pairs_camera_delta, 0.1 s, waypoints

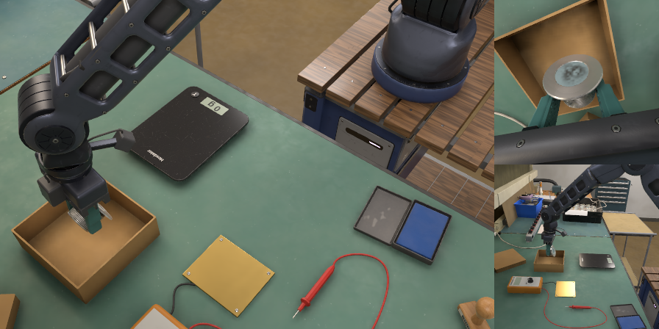R -258 79 830, -7 64 77, 70 58 -42, 45. Camera 1600, 0 -63 -77

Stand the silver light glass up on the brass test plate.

position x=+4 y=-4 z=-6 rotation rx=-0.7 ry=+3.2 rz=+0.6 grip=-10
